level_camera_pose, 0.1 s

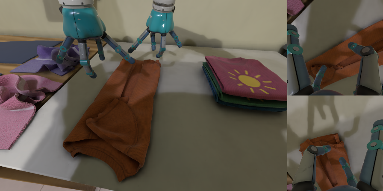R 46 172 399, -6 99 13, 29 14 -95, 32, tips 0 -23 123, 96 0 108, 0 23 123, -97 0 108. L -128 155 269, -2 100 0, -2 0 100, 76, tips 0 48 124, 96 0 108, 0 -41 124, -96 0 108. Base. Head 9 46. Camera 243, 0 72 70, 100 0 0
R511543350494599513529514405032t500500500i500500500m500500500r500500500 L468539317498600500498500600076t500500500i500500500m500500500r500500500 B500500500 E500500

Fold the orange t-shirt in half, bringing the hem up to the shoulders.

R512543349496599513517513402032 L468539321498600500489499599059t500493500i500500499m500512500
